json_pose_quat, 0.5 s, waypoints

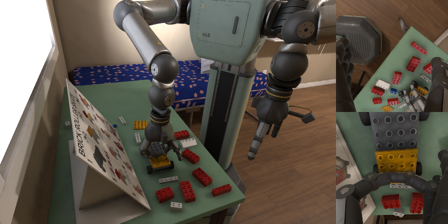R 533 29 51, 2 -2 -100, -85 53 -3, 0, tips 0 -8 128, 23 78 145, 0 3 129, -23 78 145. L 379 298 170, -1 0 -100, 100 -1 -1, 126, tips 0 76 145, 23 -74 147, 0 -74 147, -23 -74 147. Base. Camera 927 355 530, -70 -51 -50, -62 79 5
{"right": {"position": [0.533, 0.029, 0.051], "rotation": [0.005, -0.485, 0.874, -0.016], "gripper": 0.000, "thumb": [0.000, -0.008, 0.128], "index": [0.023, 0.078, 0.145], "middle": [0.000, 0.003, 0.129], "ring": [-0.023, 0.078, 0.145]}, "left": {"position": [0.379, 0.298, 0.170], "rotation": [0.000, -0.709, -0.705, 0.003], "gripper": 0.126, "thumb": [0.000, 0.076, 0.145], "index": [0.023, -0.074, 0.147], "middle": [0.000, -0.074, 0.147], "ring": [-0.023, -0.074, 0.147]}, "base": [0.000, 0.000, 0.000]}

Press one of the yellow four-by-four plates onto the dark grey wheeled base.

{"right": {"position": [0.539, 0.027, 0.045], "thumb": [0.000, -0.011, 0.128], "index": [0.023, 0.081, 0.144], "middle": [0.000, 0.003, 0.128], "ring": [-0.023, 0.082, 0.143]}, "left": {"position": [0.378, 0.298, 0.170]}}
